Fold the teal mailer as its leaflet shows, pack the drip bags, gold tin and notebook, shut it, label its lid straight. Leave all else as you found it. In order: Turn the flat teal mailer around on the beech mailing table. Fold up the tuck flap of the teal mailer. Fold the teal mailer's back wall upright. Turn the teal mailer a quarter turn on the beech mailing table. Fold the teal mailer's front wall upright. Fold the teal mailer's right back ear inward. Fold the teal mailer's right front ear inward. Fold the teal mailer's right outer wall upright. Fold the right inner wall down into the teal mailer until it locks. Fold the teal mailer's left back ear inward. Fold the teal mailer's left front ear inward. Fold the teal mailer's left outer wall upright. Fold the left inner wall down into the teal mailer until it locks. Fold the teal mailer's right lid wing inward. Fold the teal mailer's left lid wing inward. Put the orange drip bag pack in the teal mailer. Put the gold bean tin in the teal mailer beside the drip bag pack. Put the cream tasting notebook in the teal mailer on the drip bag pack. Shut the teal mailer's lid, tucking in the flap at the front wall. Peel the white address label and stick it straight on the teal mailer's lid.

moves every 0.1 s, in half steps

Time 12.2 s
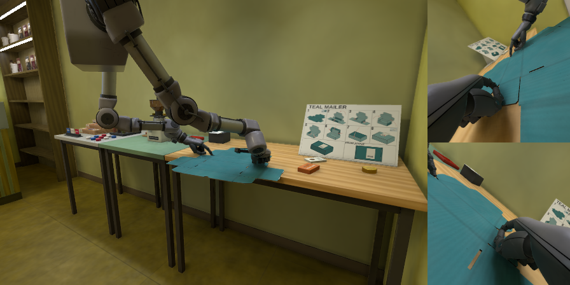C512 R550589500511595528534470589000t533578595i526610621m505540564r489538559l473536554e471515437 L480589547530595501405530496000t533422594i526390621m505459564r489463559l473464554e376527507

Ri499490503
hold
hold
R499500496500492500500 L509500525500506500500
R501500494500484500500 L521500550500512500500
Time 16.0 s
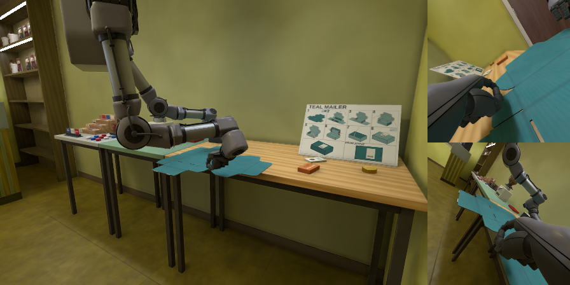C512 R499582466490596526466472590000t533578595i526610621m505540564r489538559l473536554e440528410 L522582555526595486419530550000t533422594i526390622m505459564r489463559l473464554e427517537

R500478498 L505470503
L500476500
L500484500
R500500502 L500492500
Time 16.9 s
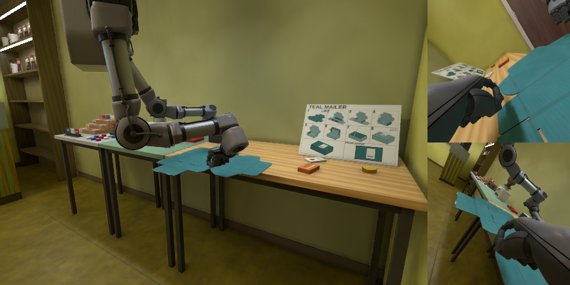C512 R500580466491596527468472590000t533578595i526610621m505540564r489538559l473536554e440528409 L522578553526595485420530551000t533422594i526390622m505459564r489463559l473464554e425518536

R523504475506518499500 L488512438495510497500
R530506468508526500500 L484514418495512495500
R539508464511530498500 L482516403493516494500
R540508460513534499500 L479518396493516494500
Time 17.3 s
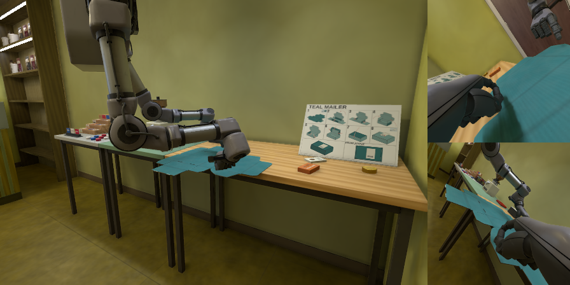C512 R507581459497594534485466593000t533578595i526610621m505540564r489538559l473536554e441528399 L519581535528594479426535557000t533422594i526390622m505459564r489463559l473464554e421521527

R542508461515534499500 L479518396494516492500
R540508460513534499500 L480518403494516492500
R542508461513534499500 L484522420493514494500
R540508462513534499500 L487526441495510497500
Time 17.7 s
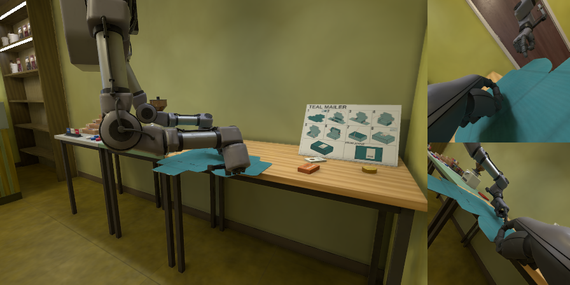C512 R516583451506590542508457590000t533578595i526610621m505540564r489538559l473536554e441525387 L515585516530591472434541563000t533422594i526390622m505459564r489463559l473464554e418524516

R542508463513534499500 L491528467
R540510462513534499500 L495528485498502500500
R539516466515532497500 L499526496
R535526473515528495500 L501522502
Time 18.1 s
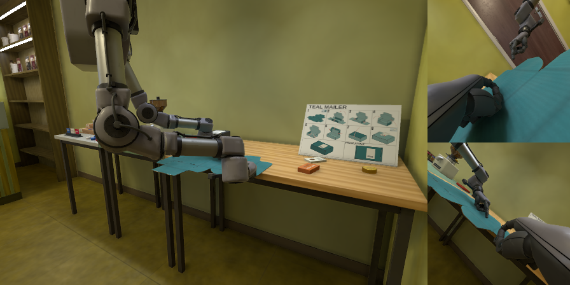C512 R525585444518586548528448581000t533578595i526610621m505540564r489538559l473536554e442523379 L514590513530591470435543563000t533420592i527388621m505459564r489463559l473464554e419523515

R527542482518520494500 L500520502
R518552492518514494500 L498520501t500503504i500501500
R513548499516508494500 L496520499i500504501
R507540504514502495500 L496520499t500505506
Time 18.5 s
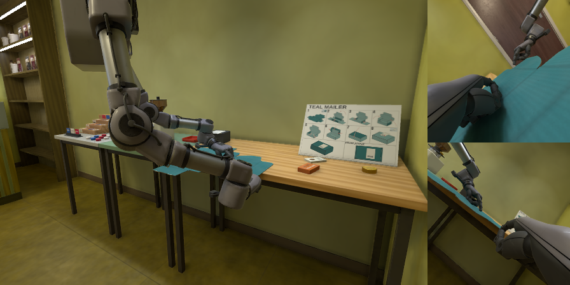C512 R529595443526578557532438571000t533578595i526610621m505540564r489538559l473536554e449523382 L515591513531590469436543563000t533417588i527385619m505459564r489463559l473464554e420523516

R501520502507500496500 L494520499i499506502
Lt500508509m500501500
Lt500509510
R498500500 Lt500508509
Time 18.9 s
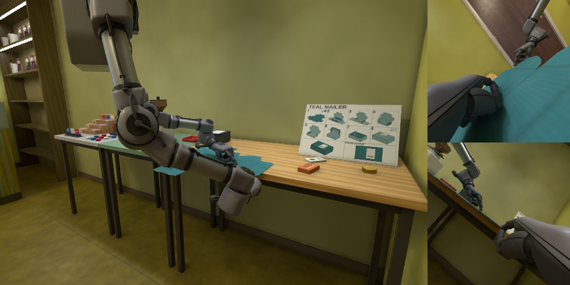C512 R529597444527577558531436570000t533578595i526610621m505540564r489538559l473536554e452523384 L515591513531590469436543563000t533417588i527386619m505460563r489463559l473464554e420523517

R500502500 Lt500509510i499507503
R503510503502500500500 L494520499t500509511
R509518506 Lt500511513i499508503m500501501
R517526516502500499500 Lt499512514i499509503
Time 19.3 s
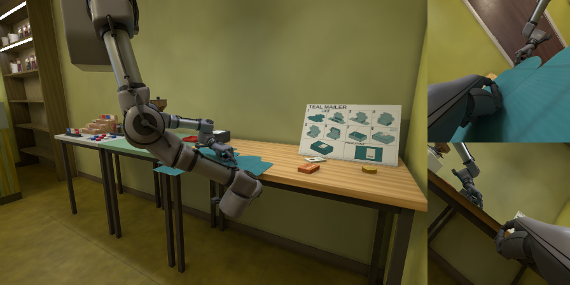C512 R531599445527576559531435569000t533578595i526610621m505540564r489538559l473536554e455523387 L515591513531590469436544563000t533417588i527386619m505460564r489463559l473464554e421523517

R523528526502500499500 Lt499512513i499510504
R530520540504500499500 Lt499513513
R533508545 Lt499513514i499510504
R529490542 Lt499514514i499511504m500499500
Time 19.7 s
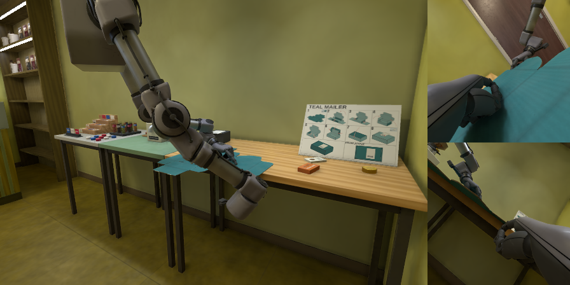C512 R537602454528574561531433567000t533578595i526610621m505540564r489538559l473536554e470520398 L515590513531590469436544563000t532418590i527388620m505461564r489463559l473464554e420523516

R520476529498498501500 Lt499515515i499511504
R508460516493496503500 Lt499516515
R504444509491494504500 Li499511503
R499440504486488505500 Lt500516515
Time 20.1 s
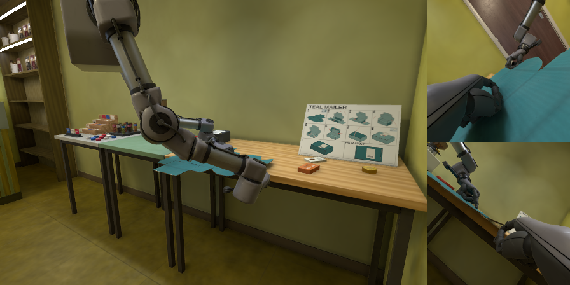C512 R539594456524578558530437572000t533578595i526605623m505540564r489538559l473536554e462522396 L516590513531590468436544562000t532420592i527389621m505460564r489463559l473464554e421523517

R501442502482482506500 Lt500516515
R505450503480476506500 L488528499505502503500
R505458503480470506500i501507498 Li499511504
R507464506483466504500i501508498
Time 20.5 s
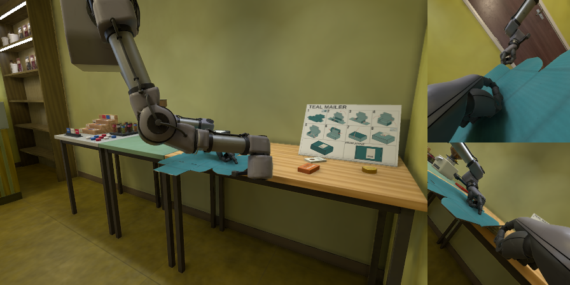C512 R540585456511586549517450585000t533578595i526605623m505540564r489538559l473536554e461523394 L516590513532589468436545562000t532421593i526390621m505460564r489463559l473464554e421523517

R506470508483466504500i501509497 Lt500515514i499511504
R502472511483468502500i501509497
R498474516485470503500 Lt500516515
R492478527487476503500i501508497
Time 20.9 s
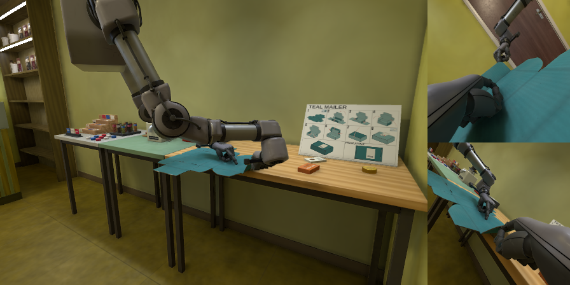C512 R541580458500592540498460592000t533578595i526610622m505540564r489538559l473536554e469520400 L516590513531590468436544563000t532421593i526391622m505460564r489463559l473464554e421523517

R485480536491486502500i501508496
R478486550494496501500 Li499508502
R475494560492504500500
R470502567489512502500i501507496 Lt500515514i499507502
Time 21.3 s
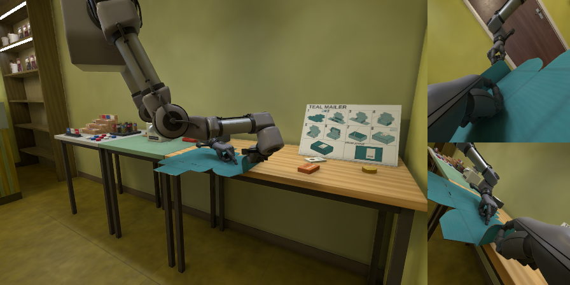C512 R538577468500594534497466594000t533578595i527612621m505540564r489538559l473536554e467522408 L516590513531590469436544563000t533421593i526392622m505460564r489463559l473464554e421523517

R465510562485516501500
R461520550484514500500i500503498 Lt500515513i499506502
R460528538483510502500i500504498
R465528525485506501500i500500501
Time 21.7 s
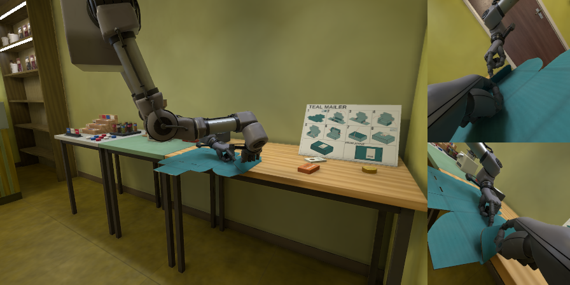C512 R532581477502597524507476597000t533578595i527616618m505540564r489538559l473536554e457525419 L516590513531590469436544563000t533421593i526391622m505460564r489463559l473464554e421523517

R474524516490504500500i500499501 Li499506502
R484516506 Lt500514513
Li500505501
R492506498i500498501
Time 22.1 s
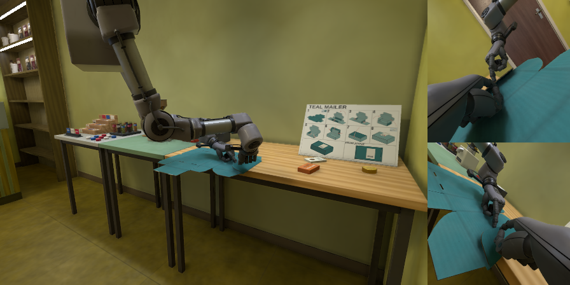C512 R530583479502598521508479597000t533578595i527615619m505540564r489538559l473536554e454525422 L516590513531590469436544563000t533421593i526391622m505460564r489463559l473464554e421523517

hold
Ri500497501 Lt500514512
Ri500496502
Ri500495502 L486528499
Lt500514513
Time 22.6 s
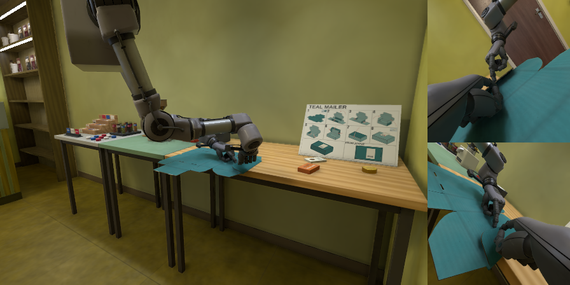C512 R530583479502598521508479597000t533578595i527614620m505540564r489538559l473536554e454525422 L516590513531590469436544563000t532421591i526391621m505460564r489463559l473464554e421523517

Ri499493503
Lt500513513
Ri499492503
hold
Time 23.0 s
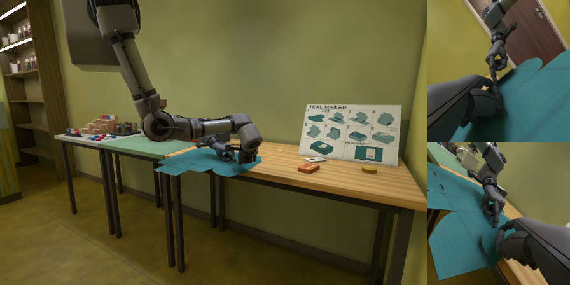C512 R530583479502598521508479597000t533578595i527612621m505540564r489538559l473536554e454525422 L516590513531590469436544563000t532421591i526391621m505460564r489463559l473464554e421523517

Ri499493502
hold
Ri499494502
R497502497 Li499505503
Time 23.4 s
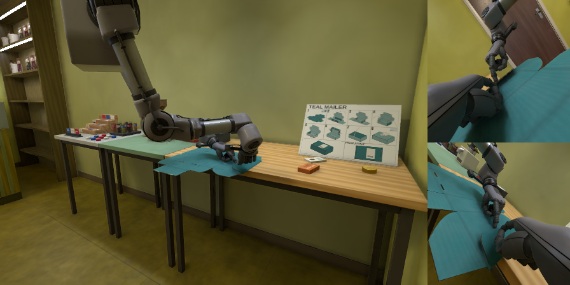C512 R530583479502598521508479597000t533578595i526609621m505540564r489538559l473536554e454525422 L516590513531590469436544563000t532421591i526390621m505460564r489463559l473464554e421523517

R502496492500498500500
R509488488504498501500 Lt500513512
R522480478508496500500i500497501 Li500504502
R528476470513494499500i500498501
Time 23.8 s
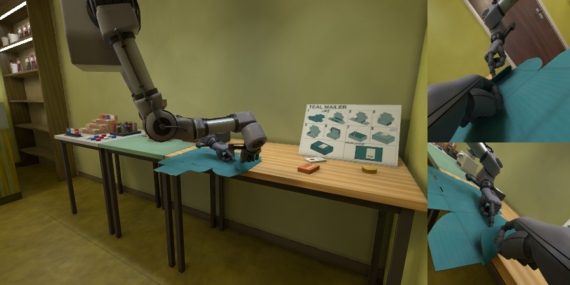C512 R533579476502597526505474596000t533578595i526607622m505540564r489538559l473536554e457525419 L516590513531590469436544563000t532420590i526390622m505460564r489463559l473464554e421523517

R535476455515490499500i500499500 Li500505502
R534484444516488500500i500501500 Li500505501
R532494427518490500500 L486524499t500513513
R522504417520496501500i500503499 L486520499i500504501
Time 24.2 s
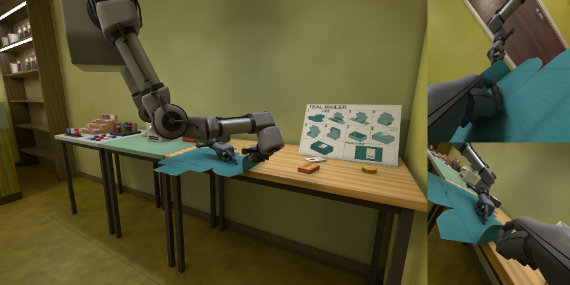C512 R540576464500593538499462593000t533578595i526607622m505540564r489538559l473536554e467522407 L516590513531590469436544563000t532420591i526390622m505460564r489463559l473464554e421523517

R505514411523506499500i500503499 L486512499i500504501
R486520410523514499500 L488504499i500505501
R467526416521522499500 L488496499
R455526430519526496500 L490488500t500511510i500502500
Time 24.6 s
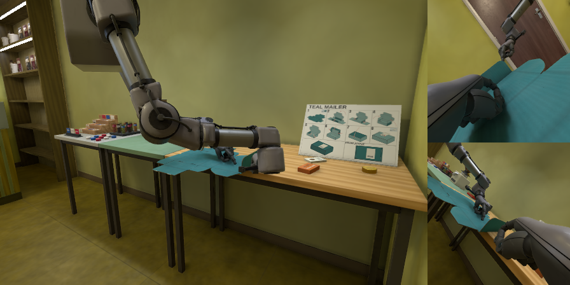C512 R538580447507586551508448585000t533578595i526610622m505540564r489538559l473536554e464520388 L515588513530590470436543564000t532428599i526395623m505460564r489463559l473464554e419524515

R443530435519530496500 L484482508t501510509i500498499
R443528439519532496500 L475482517i500496499
R447526444517532496500 L465486527t501495497i500496499
R451526447517528496500 L460492532t500491493
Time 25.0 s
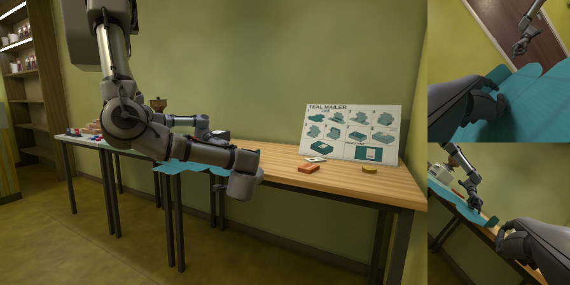C512 R527585434521578558525438574000t533578595i526610621m505540564r489538559l473536554e449519372 L509585517530591470436542564000t533432603i526391622m505460564r489463559l473464554e414525515

R462520460513522497500 L460500530t500490492i500499500
R475512476509516498500 L472502522t500492493i500499500
R490506489 L487502513t500495495
R497502497
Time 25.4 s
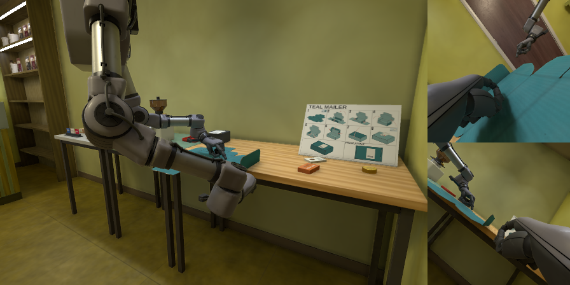C512 R522587429528575560531434568000t533578595i526610621m505540564r489538559l473536554e444517367 L503585521530591470436542564000t533423595i526390621m505460564r489463559l473464554e408527519

hold
R500500500
hold
B497507499
B492518496
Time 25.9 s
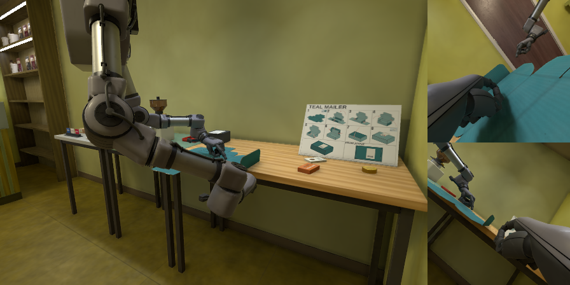C512 R522587429528575560531434568000t533578595i526610621m505540564r489538559l473536554e443517368 L504585521530591470436542564000t533422594i526390621m505460564r489463559l473464554e407527519

R495502505502500500500 B485531493
R495504505 B479542490
B475550488
B473555487
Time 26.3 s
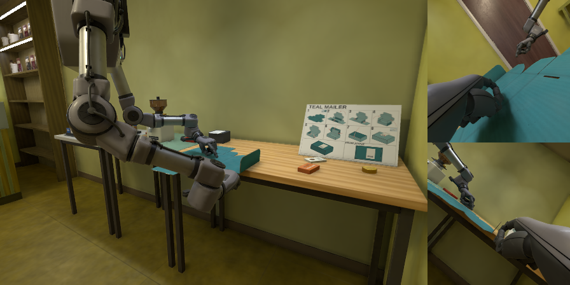C512 R507587438529574560532433567000t533578595i526610621m505540564r489538559l473536554e427517379 L491585530529591469437542566000t533422594i526390621m505460564r489463559l473464554e395527531

B472556487
B473555487
B476549489
B480542491
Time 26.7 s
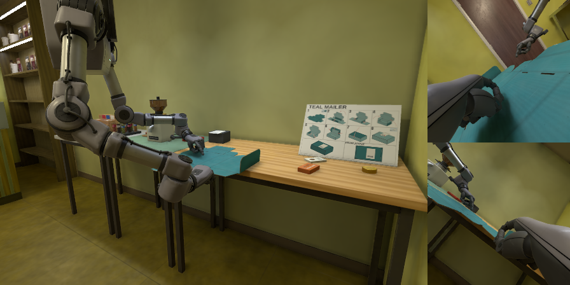C512 R487587452532574559535433566000t533578595i526610621m505540564r489538559l473536554e405517395 L474585544528591468440542568000t533422594i526390621m505460564r489463559l473464554e379527548

B484532493
B490519495
hold
hold
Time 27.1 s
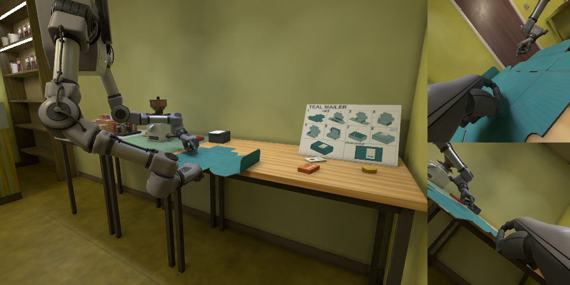C512 R479587458533574558536433565000t533578595i526610621m505540564r489538559l473536554e396517402 L468585550527591468441542569000t533422594i526390621m505460564r489463559l473464554e372527555

hold
hold
hold
hold
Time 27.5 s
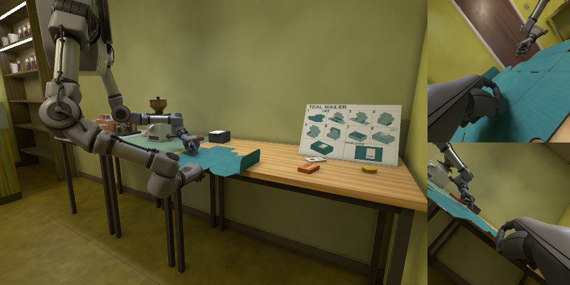C512 R480587457533574558536433565000t533578595i526610621m505540564r489538559l473536554e397517401 L468585550527591468441542569000t533422594i526390621m505460564r489463559l473464554e373527555

R490502506500502500500 L495500497500496500500
R476506513498504501500 L487500495500492500500
R464514520497504503500 L481506491500490500500
R461520524498506501500 L483514492500490500500
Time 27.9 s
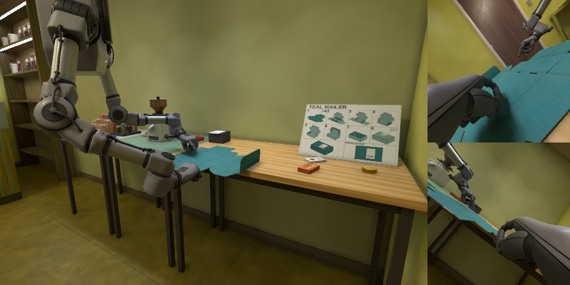C512 R476589459533576557538434565000t533578595i526610622m505540564r489538559l473536554e392517402 L466585549529591469438542566000t533422594i526390621m505460564r489463559l473464554e369527553

R468528523498506500500 L491522496500492500500
R474536516500504500500 L495524497
R487538511 L500522498
R499534506500502500500 L502518500
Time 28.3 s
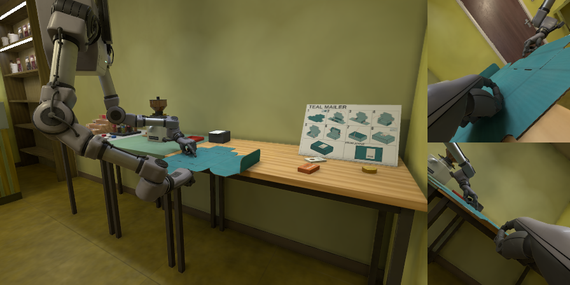C512 R470596463535576556540435564000t533578595i526610621m505540564r489538559l473536554e389520406 L465590548530591470436542564000t533421593i527389621m505460564r489463559l473464554e367528552

R501526502500502500500 L500520500
R500520500 L496520499t500503504
R499510498 L496520499
L497520497i500505502
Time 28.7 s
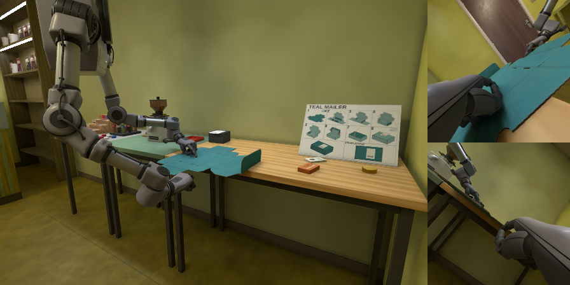C512 R470600464535575555540434564000t533578595i526610621m505540564r489538559l473536554e392521410 L465591548530590469436543563000t533417588i527386620m505460564r489463559l473464554e368527553

Lt499505507
Lt499506508i499506502
Li499507503
Lt499507509i499508503
Lt500508509i499509503
Lt500509510
Lt500509511i499510503m500501500
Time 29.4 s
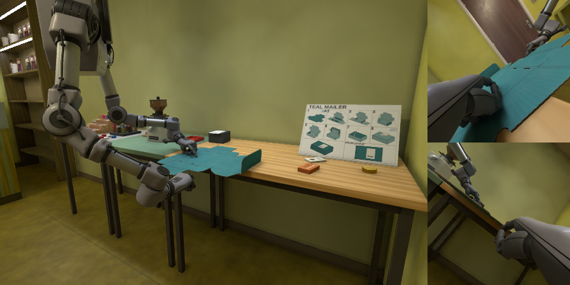C512 R470600463535576555540435564000t533578595i526610621m505540564r489538559l473536554e392521409 L466591548531590469436544563000t532417589i527387620m505460564r489463559l473464554e368527553

R499500496 L494520499t500510511
Lt499511512i499510504
Lt499512512
Lt499512513i499510504m500499500
Lt499513514i499511504
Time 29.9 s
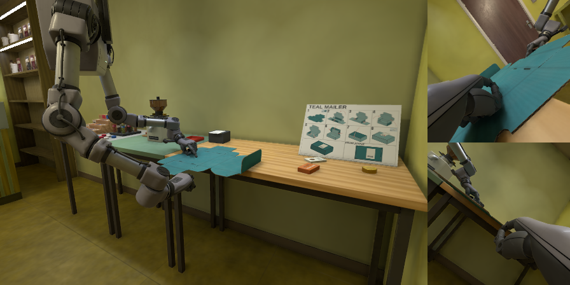C512 R470600463535576555540435564000t533578595i526610621m505540564r489538559l473536554e392521409 L466590548531590469436544563000t532418590i527388621m505460564r489463559l473464554e368527553

R503504503 Lt500514514i499511503
R510512509502502499500 Lt500515514i499511503
R519518523 Lt500515515i499511503
R530522538 Lt499515515
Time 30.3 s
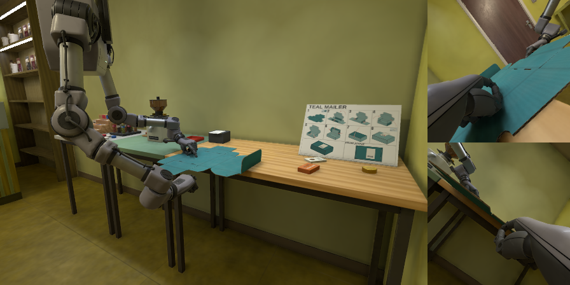C512 R474602466536575556541433563000t533578595i526610621m505540564r489538559l473536554e395522413 L466590548531590468436544563000t533420592i526390621m505459564r489463559l473464554e368527553

R541518553502500500500 Lt499516515
R548512565
R547508569
R547504571 Lt499517515
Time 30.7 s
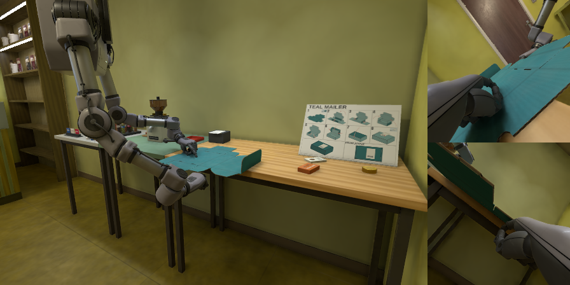C512 R484605480536574557541433562000t533578595i526610622m505540564r489538559l473536554e406525425 L466590548531590469436544563000t532420592i526391621m505459564r489463559l473464554e368527552

R543500562500498500500
R536496548498494500500
R528486531498490500500
R519474515500486500500 Lt499517515i499508503
